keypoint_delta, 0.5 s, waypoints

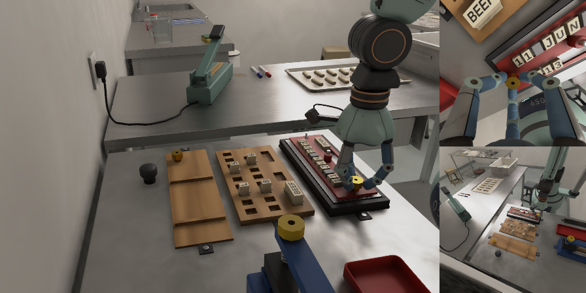R 242 369 562, 1 100 0, 82 0 58, 24, tips 0 -20 147, 18 11 147, -18 9 147. Base. Camera 420, -2 46 89, 100 3 0

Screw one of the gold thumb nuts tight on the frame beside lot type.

R500499500549499474451499528t500494500i503501500m496503499
